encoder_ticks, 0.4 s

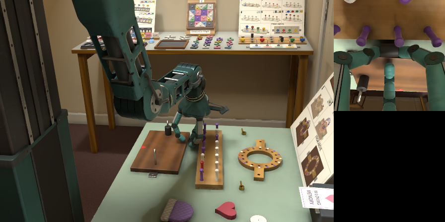R joints -74 13 78 2 -56 -169, 171 422 27, -18 -2 -98, -41 -91 9, 27, tips 0 -25 152, 21 12 152, -15 9 149. Torso joints 778. Base. Camera 336 -643 595, -19 90 -40, 98 19 -5
1207,2201,2936,2076,1412,130,27,0,-25,152,21,12,152,-15,9,149,778,0,0,2048

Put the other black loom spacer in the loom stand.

1206,2199,2985,2074,1365,134,14,0,-21,151,17,9,150,-17,10,150,778,0,0,2048
